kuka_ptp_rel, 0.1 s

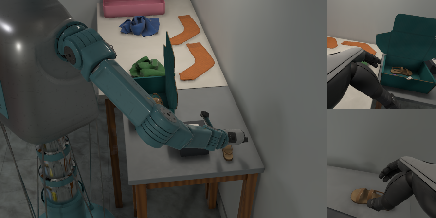R joints 4 66 -37 80 -22 -3 150, 456 -470 83, 44 53 -73, 76 -65 -1, 58, tips 15 10 125, 21 83 125, 4 83 125. L joints -2 48 -19 123 67 -42 33, 361 142 199, -13 -73 -67, -99 17 0, 96, tips 15 12 123, 21 -106 124, 4 -106 125. Torso joints 426. Base. Camera -546 -1157 1119, 56 57 -60, 72 -70 0

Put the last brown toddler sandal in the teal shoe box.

R: PTP_REL {A1 0.64, A2 -1.25, A3 0.51, A4 -2.78, A5 -0.30, A6 2.88, A7 -0.80}
